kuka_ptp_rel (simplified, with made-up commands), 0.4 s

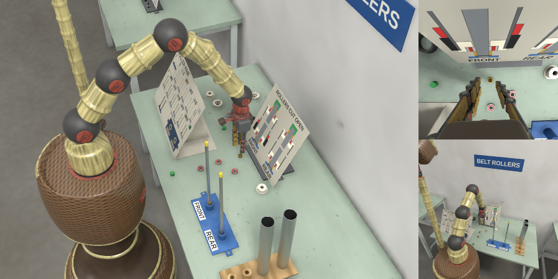R joints -29 39 13 97 0 31 0, 556 286 65, 0 0 -100, 48 -88 0, 38. Torso joints 169. Base. Camera 691 -1049 1539, -13 67 -73, 99 16 -3

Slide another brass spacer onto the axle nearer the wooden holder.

PTP_REL {A1 -0.05, A2 0.54, A3 0.04, A4 -0.49, A5 0.01, A6 -0.06, A7 0.04}
